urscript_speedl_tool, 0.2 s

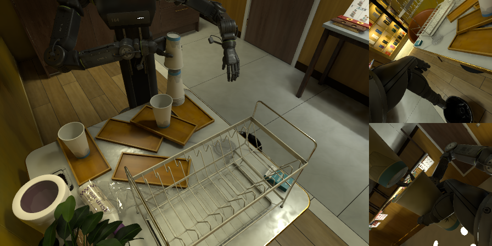R -39 487 897, 87 0 -49, 49 0 87, 58, tips 13 2 105, 18 72 105, 3 73 105, -10 71 102, -23 73 92. L 199 627 945, 0 100 0, -20 0 98, 81, tips 13 10 103, 18 -89 104, 3 -89 105, -11 -90 102, -24 -88 86. Base. Camera 1509, 0 71 70, 100 0 0

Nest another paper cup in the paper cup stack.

speedl(in_tool([0.022, -0.001, -0.001, 0.00, 0.00, 0.00]), a=5) # right
rq_move(75) # right
set_thumb([0.000, 0.000, 0.000]) # right
set_index([0.000, 0.007, 0.000]) # right
set_middle([0.000, 0.000, 0.000]) # right
set_ring([0.000, 0.000, 0.000]) # right
set_little([0.000, 0.000, 0.000]) # right
speedl(in_tool([0.000, 0.000, 0.000, 0.00, 0.00, 0.00]), a=5) # left
rq_move(0) # left
set_thumb([0.000, 0.000, 0.000]) # left
set_index([0.000, 0.000, 0.000]) # left
set_middle([0.000, 0.000, 0.000]) # left
set_ring([0.000, 0.000, 0.000]) # left
set_little([0.000, 0.000, 0.000]) # left
set_base([0.000, 0.000, 0.00])
